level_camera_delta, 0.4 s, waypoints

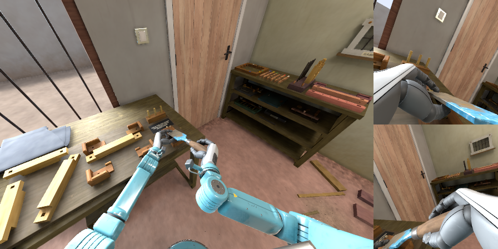R 44 427 330, -50 47 73, 77 -15 62, 25, tips 13 22 125, 22 61 124, 5 64 125. L -78 514 468, 72 34 60, 58 18 -79, 17, tips 19 -26 125, 17 -74 127, 7 -43 74. Base. Head -9 43. Camera 578, 0 68 73, 100 0 0

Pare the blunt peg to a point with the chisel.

R493504510501499501485t505525493i499490497m500492497 L496519502495500501487t488504500i498515497m500500500 B500500500
